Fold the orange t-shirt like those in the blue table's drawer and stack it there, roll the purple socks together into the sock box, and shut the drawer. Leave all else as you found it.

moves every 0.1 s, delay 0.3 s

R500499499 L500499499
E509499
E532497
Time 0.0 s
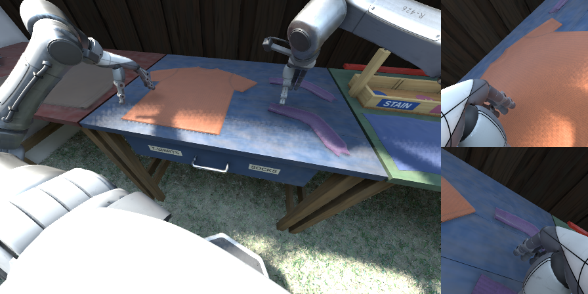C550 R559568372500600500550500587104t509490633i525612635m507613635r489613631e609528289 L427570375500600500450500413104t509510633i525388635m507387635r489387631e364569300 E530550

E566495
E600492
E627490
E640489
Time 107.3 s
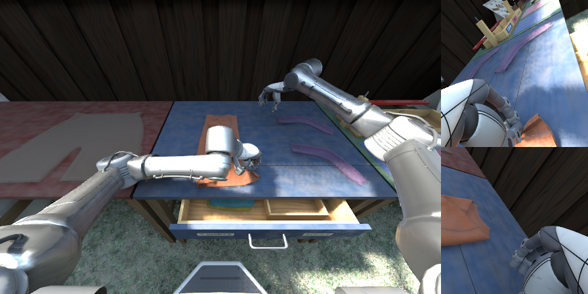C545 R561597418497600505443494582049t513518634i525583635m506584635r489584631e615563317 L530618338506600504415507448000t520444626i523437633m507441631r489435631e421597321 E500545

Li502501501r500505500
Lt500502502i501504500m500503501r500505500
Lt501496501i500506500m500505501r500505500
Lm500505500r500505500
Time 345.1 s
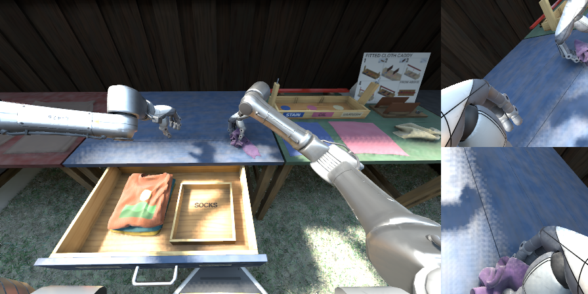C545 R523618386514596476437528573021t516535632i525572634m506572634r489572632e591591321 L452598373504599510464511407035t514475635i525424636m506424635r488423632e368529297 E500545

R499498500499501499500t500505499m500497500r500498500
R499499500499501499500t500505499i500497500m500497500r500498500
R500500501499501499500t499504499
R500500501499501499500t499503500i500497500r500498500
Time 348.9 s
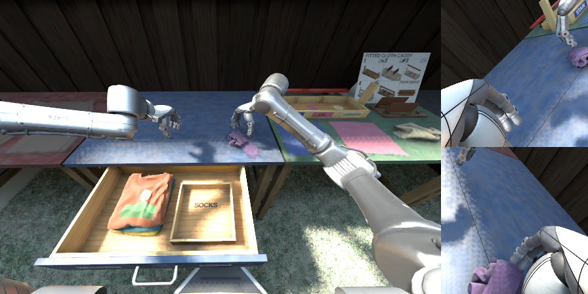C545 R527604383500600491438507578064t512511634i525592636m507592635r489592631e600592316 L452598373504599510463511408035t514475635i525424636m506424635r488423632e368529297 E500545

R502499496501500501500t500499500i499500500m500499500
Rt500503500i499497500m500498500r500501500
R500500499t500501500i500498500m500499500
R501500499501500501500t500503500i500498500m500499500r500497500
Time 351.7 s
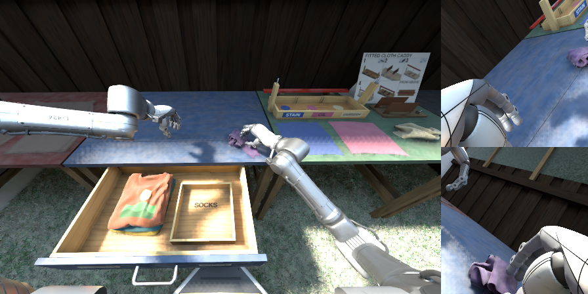C545 R531617381459577549457436564025t515530634i525570636m506571635r489570631e605630272 L452598373504599510463511407035t514475635i525424636m506424635r488423632e368529297 E500545

R501500499503500502500t501505500i500495500m500495500r500495500
R501500498503500503500t500503499i500499499m500499499r500495500
R501500498503501503500t500499500i500499500m500499500r500498500
R500501498503501502500t500502500i500499500m500498500
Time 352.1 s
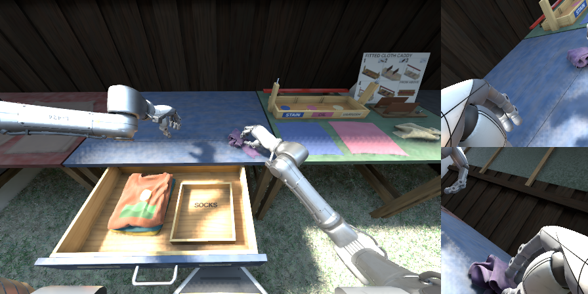C545 R531617381456572553460431560014t516535634i525565635m506566635r489566631e604632269 L452598374504599510463511407035t514475635i525424636m506424635r488423632e368529297 E500545

R500501499503500502500t500504499i500498500m500499500r500498500
R501501499503500502500t500499500i500499500r500499500
R501500499t500501500i500497500m500497500r500496500
R501500498502500501500t500502501i500496500m500496500r500495500
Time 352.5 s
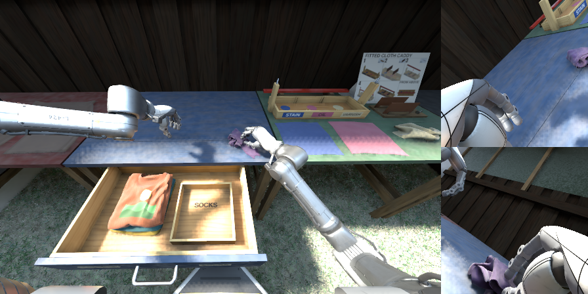C545 R531617381453568557463427557009t516537634i525563635m506563635r489562631e603634267 L452598374504599510463511407035t514475635i525424636m506424635r488423632e368529297 E500545

R500499498502500502500i500495500m500496500r500495500
R501500498502500502500t501504500i500495500m500495500r500494500
R501500499502500501500t501505500i500495500m500496500r500495500
R501500499502500501500t501505500i500495499m500495500
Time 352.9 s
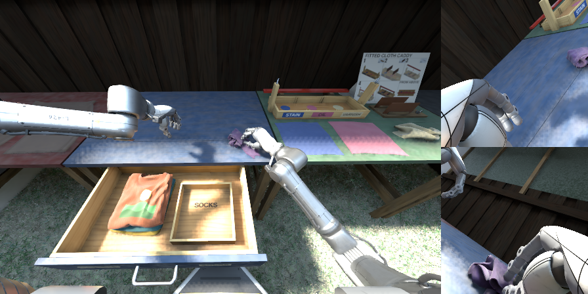C545 R531618381452565559464424555005t517539634i525560635m506560635r489559632e602634265 L452598374504599510463511407035t514475635i525424636m506424635r488423632e368529297 E500545

Rt501505500i500495499m500495500
Rt501507500m500495500
Rt501507498m500498499
Rt502515495i498493497m500495497
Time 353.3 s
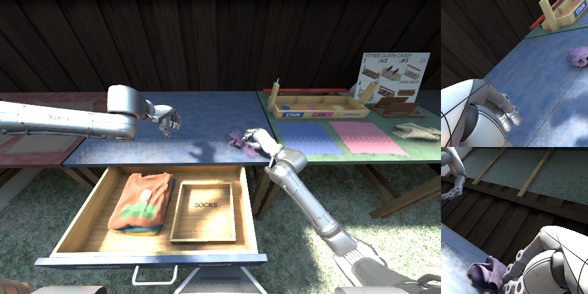C545 R531618380451562561466422553000t517543635i525554636m506555636r489552632e602635264 L452598374504599510463511407035t514475635i525424636m506424635r488423632e368529297 E500545

Rt503522492i497489496m499492496
Rt503522492i497488495
Rt502521492
Rt502519492i495488495
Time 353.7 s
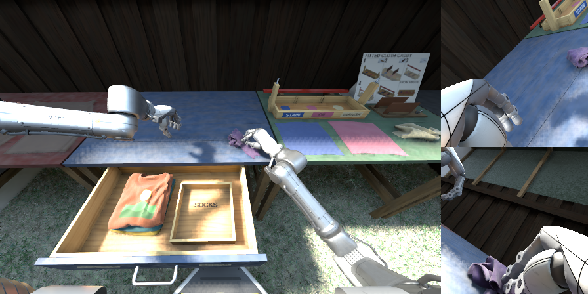C545 R531618380451562561466422552000t517545635i525553635m507555636r489552632e602635264 L452598374504599510463511407035t514475635i525424636m506424635r488423632e368529297 E500545

R500497499498500499500t502519492
R498489501494498496500t502518492
R496481504490497492500t502519493
R493474508488494490500t502519493
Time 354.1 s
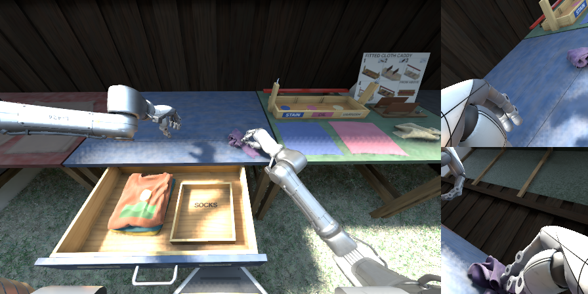C545 R531618380451563561466422553000t518548635i527554636m506551635r489552632e602635264 L452598374504599510463511407035t514475635i525424636m506424635r488423632e368529297 E500545

R490470511487493489500t502519493
R488469513487492489500t502519493
R486472515488491489500t502519492
R484475518488490488500t500499499i499500499m501504500r500504500
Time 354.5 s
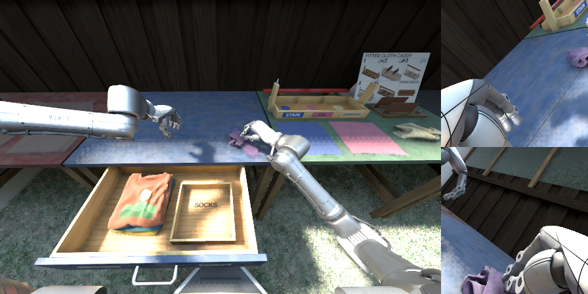C545 R530612382454573550457432560000t518547635i525555636m506551635r489552632e607628275 L452598374504599510464511407035t514475635i525424636m506424635r488423632e368529297 E500545

R486480517489491489500
R492488510t500499500
R497495502498498498500t500503499i499497499m500501500
Rt500505499i499496499m500499500
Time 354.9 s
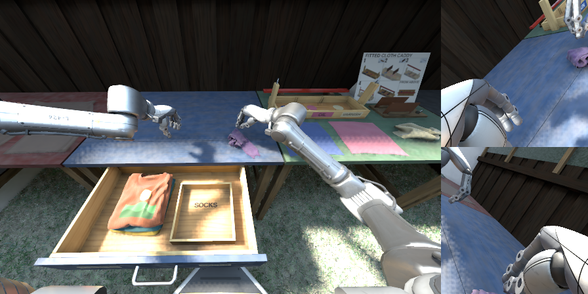C545 R523601389464589528437455564000t518546635i525556636m506553635r489553631e612607298 L452598373504599510464510407035t514475635i525424636m506424635r488423632e368529297 E500545

Rt500504499m500499500
Rt501503499i500497499
Rt500502499i500498499
Rt500501499
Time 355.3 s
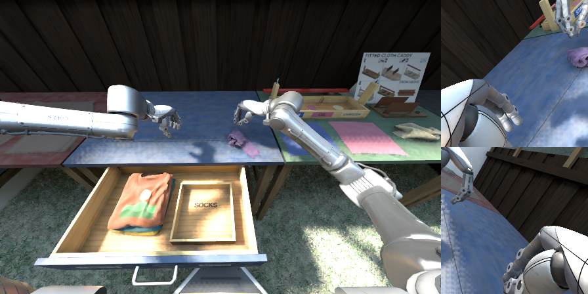C545 R522599390467591523434460563000t518546635i525557636m506554635r489556632e611599305 L452598373504599510463511408035t514475635i525424636m506424635r488423632e368529297 E500545

R501499499t500502499
Rt501503499i499497500
Rt501504498i499497499
Rt501504499
Rt500503500i500497499
Rt501504499i500499499
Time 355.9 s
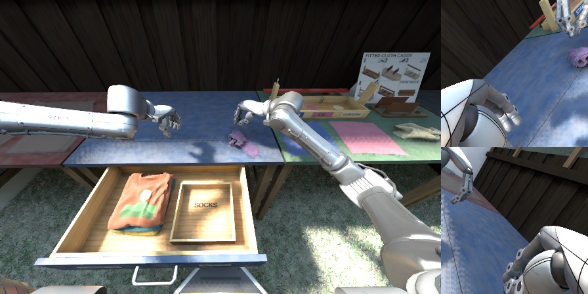C545 R522599390467591524434459563000t518546634i525557636m506554635r489556632e611600304 L452598373504599510463511408035t514475635i525424636m506424635r488423632e368529297 E500545

R501500498t501503499i500501500m500501500
R503503495500502500500t500497499i501509502m500507501r500506500
R505505493499503499500t498488499i502514501m500508499r500512500
R506506492499504499500t498485499i502519501m500514499
R506506492499504499500t498487500i499510498m500513500r500512500
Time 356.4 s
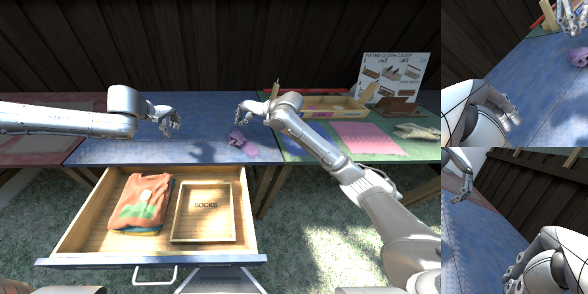C545 R522599390467591524434459563000t517544635i525554636m506554635r489556632e611600304 L452598373504599510463511407035t514475635i525424636m506424635r488423632e368529297 E500545

R506507492499504499500i499508499
R506506492499503499500t500498500i499503499
R506506492499503499500
R505506493499503499500m500502500r500501500
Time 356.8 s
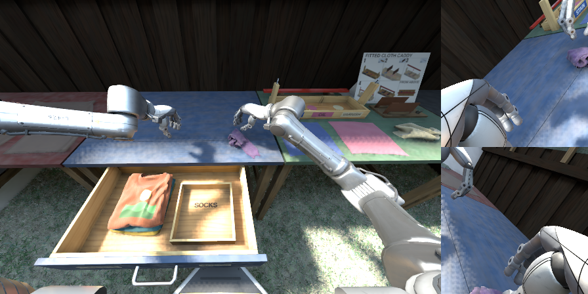C545 R524602388469592524437461567018t516533634i526568637m506565634r489567631e612602301 L452598373504599510463511408035t514475635i525424636m506424635r488423632e368529297 E500545

R504506494499503498500t499496500i500504500m500505500r500505500
R502507495498502498500t499492500i500507500m500508500r500508500
R502507496498502498500t498490500i500510500m500510500r500510500
R502507496498502498500
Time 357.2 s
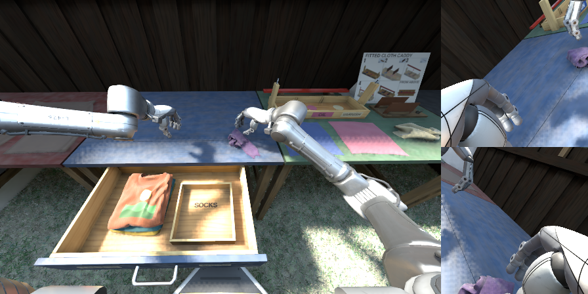C545 R527605385471593524440463571027t515529634i525573635m506572635r489573631e613605298 L452598373504599510463511407035t514475635i525424636m506424635r488423632e368529297 E500545

R502507495498503498500
R502506495498502499500
R502506495498502499500
R502507496499502499500t500498500i500502500m500502500r500502500
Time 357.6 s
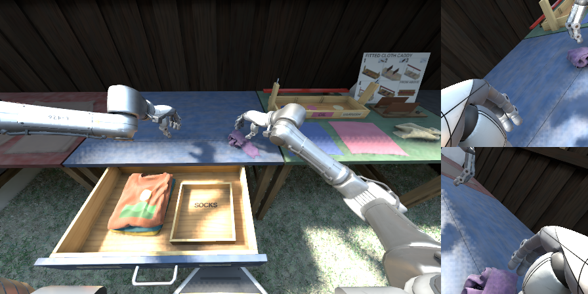C545 R528608383475594523441466573046t514520634i525582635m507582635r489583632e613606297 L452598373504599510463511407035t514475635i525424636m506424635r488423632e368529297 E500545

R501508497500502499500
R501508498501501500500m500501500
R501508498502501501500
R500507498t500501500i500499500r500499500
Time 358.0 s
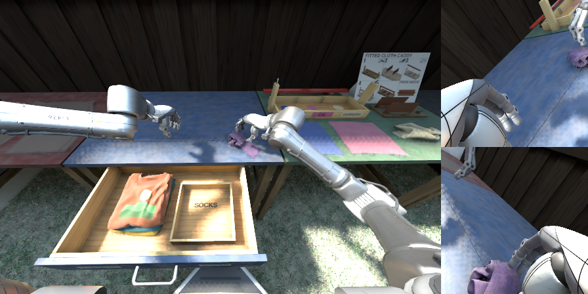C545 R529611381477595521443469576049t513518634i525584635m507584635r489584631e613607296 L452598373504599510463511408035t514475635i525424636m506424635r488423632e368529297 E500545

R500506498500501500500t500506500i499497500m500499500
R500504499499501499500t500501500i499500500m499500500r500498500
R500504500498500499500i500499500m500499500r500499500
R500503500498500499500m500499500
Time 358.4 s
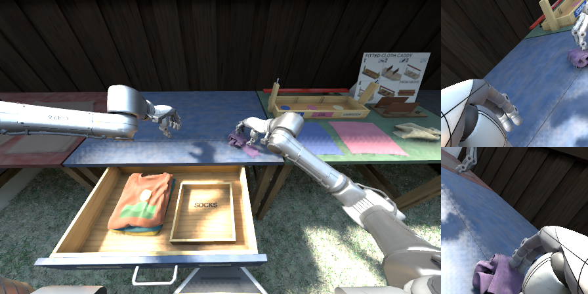C545 R529615381477594523444468577052t513517634i525585635m507585635r489585631e613610294 L452598373504599510463511408035t514475635i525424636m506424635r488423632e368529297 E500545

hold
hold
hold
hold
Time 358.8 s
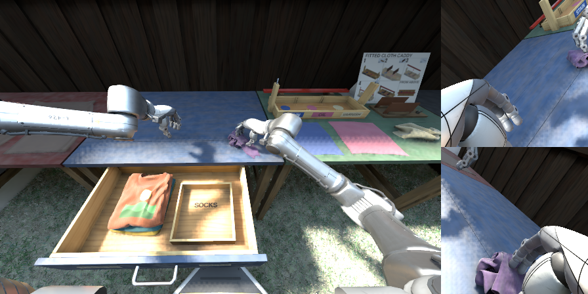C545 R529617381478595521444470577049t513519634i525584635m506584635r489584632e612610294 L452598373504599510464511407035t514475635i525424636m506424635r488423632e368529297 E500545

R500500500t500503500i500496500m500497500r500496500
R499500500501500501500t501506500i500495500m500493500r500495500
R499500500502500501500t502510500i500495500r500495500
R499500500502500501500t501504500i500495500m500495500r500495500
R499499501502500501500t500503500i500495500m500495500r500494500
R499499501502500501500t500499500i500499500m500499500r500495500
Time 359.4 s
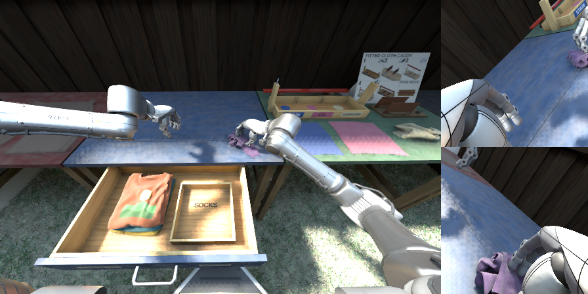C545 R529617381478595521445469578042t514522634i525579635m506579635r489580632e612611294 L452598373504599510463511407035t514475635i525424636m506424635r488423632e368529297 E500545

R500500500502500501500t501513497i499493498m500497499r500495500
R500500500t502526492i499486496m500493497r500496500
R499499500502500502500t503534488i498481495m500490497
R499499500503500503500t502525491i499486496m500491498r500497500
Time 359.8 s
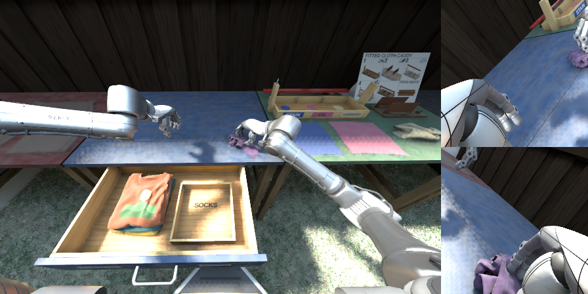C545 R528617382477594524445467577033t514526634i525575635m506574635r489574632e611612293 L452598373504599510463511407035t514475635i525424636m506424635r488423632e368529297 E500545

R500500499503500503500t500514494i499490497m500493499r500496500
R500500499503500502500t500513494i499487495m500495499r500495500
R500499500503500502500t500514494i498485495m500495499r500495500
R500499500503500502500t500515494m500495499r500496500
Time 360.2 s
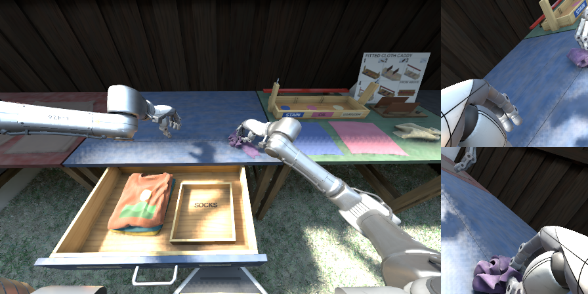C545 R528618383474593527446463576000t519550628i524565633m506565632r489570632e611614292 L452598373504599510463511407035t514475635i525424636m506424635r488423632e368529297 E500545

R500500500503501503500t500515494m500495499r500497500
R500500499503501503500t501516493i498483494m500494498r500497500
R500500499504500503500t501517492i498482494m500493498r500497500
R500500499505500503500t501517491i498481493
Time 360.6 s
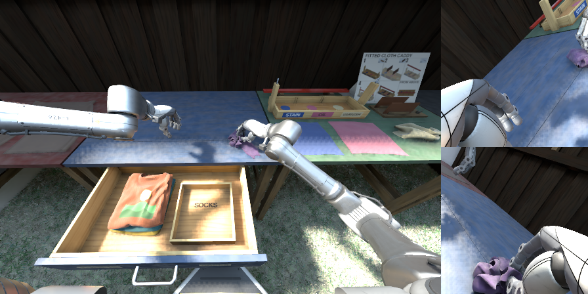C545 R527618383471591530447458574000t519550629i524565634m506563633r489564632e611616289 L452598373504599510463511407035t514475635i525424636m506424635r488423632e368529297 E500545

R501501499505500503500t501518491m499492498r500497500
R500500499505500503500t501519491i497481493m499492497
R500500499504501503500t501519491
R501500499505501504500t501520490i497480492m500492496r500498500
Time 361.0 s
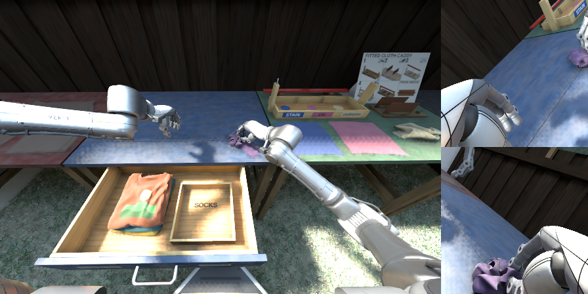C545 R527618383467587536450452572000t519550629i525564635m507562634r489561632e610619286 L452598373504599510463511407035t514475635i525424636m506424635r488423632e368529297 E500545

R501500499505500504500t502521490
R501501498504500503500t502521490
R500500499503500502500t502521490
Rt502521489i496479491m500491496r500499500
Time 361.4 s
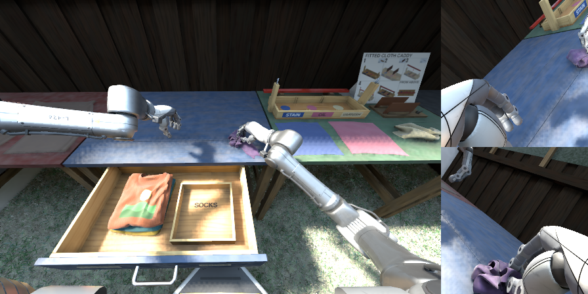C545 R527618383464584541452446569000t519550630i525564635m506560634r489559632e609622282 L452598373504599510463511407035t514475635i525424636m506424635r488423632e368529297 E500545

Rt502521489
Rt502521489
Rt502521489
Rt502521489m499490496
